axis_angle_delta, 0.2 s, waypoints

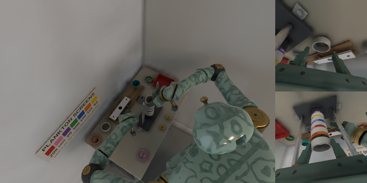R 488 -46 205, 49 22 -85, -41 91 0, 57. L 544 78 50, 47 -26 -85, 49 87 1, 69. Base. Camera 116 291 1051, 46 -30 -83, -57 -82 -1

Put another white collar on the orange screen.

right position: 0.0 -0.1 -0.9; gripper: 5.2
left position: 0.0 0.0 0.0
base: 0.0 0.0 0.0
